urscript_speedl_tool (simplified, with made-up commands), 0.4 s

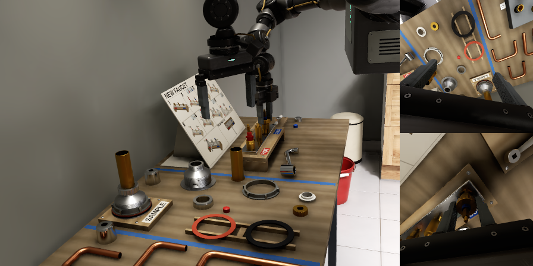R 198 457 1397, 0 100 0, 75 0 66, 36. L 40 237 837, 0 100 0, -86 0 -50, 110. Base. Camera 553, -3 33 94, 99 10 0

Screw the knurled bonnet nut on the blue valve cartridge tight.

right: speedl(in_tool([0.001, -0.002, 0.001, -0.01, 0.00, 2.23]), a=5)
right: rq_move(193)
left: speedl(in_tool([0.000, 0.000, 0.000, 0.00, 0.00, 0.00]), a=5)
left: rq_move(0)
set_base([0.000, 0.000, 0.000])
